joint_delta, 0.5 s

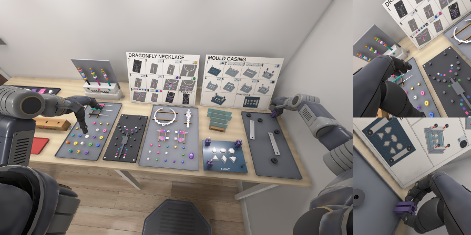R joints 46 70 -88 29 78 -34 -27, 666 -521 46, 3 -30 -95, 99 10 0, 17, tips 15 29 124, 24 62 125, 7 61 125, -10 40 58, -21 40 53. L joints 89 54 -62 119 58 -92 9, 404 368 230, 0 0 -100, -100 0 0, 96, tips 15 12 123, 21 -106 124, 4 -106 125, -13 -107 122, -28 -104 102. Torso joints 660. Base. Camera 108 6 663, 60 5 -80, 9 -100 0

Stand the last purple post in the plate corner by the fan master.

R548516454594463492586485t502514496i499493498m499493497r499503497l500502498 L501500501501501499500500 B500500500
